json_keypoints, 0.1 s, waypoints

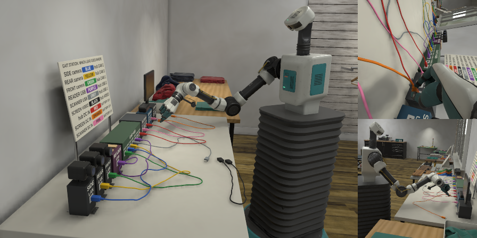R 662 -338 871, 56 -29 -77, 47 88 0, 0, tips 15 36 124, 16 56 126, 6 45 63, -10 43 56, -22 42 51. Base. Camera 1192 1078 1325, -39 -88 -28, -92 40 2
{"arm": {"points": [594.9, -302.8, 963.4, 657.7, -347.0, 870.6, 667.0, -329.3, 870.6], "thumb": [14.5, 35.9, 124.1], "index": [16.3, 56.2, 125.8], "middle": [6.3, 45.0, 62.6], "ring": [-10.1, 42.6, 55.9], "little": [-22.0, 41.5, 50.9]}, "base": [0.0, 0.0, 0.000]}

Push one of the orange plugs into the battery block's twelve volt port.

{"arm": {"points": [638.5, -251.6, 952.7, 701.7, -296.5, 860.6, 711.1, -278.9, 860.7], "thumb": [18.8, 64.4, 111.1], "index": [21.3, 27.0, 111.2], "middle": [6.3, 45.0, 62.4], "ring": [-10.6, 42.2, 56.4], "little": [-21.7, 41.5, 50.7]}, "base": [-0.1, -0.1, 0.000]}
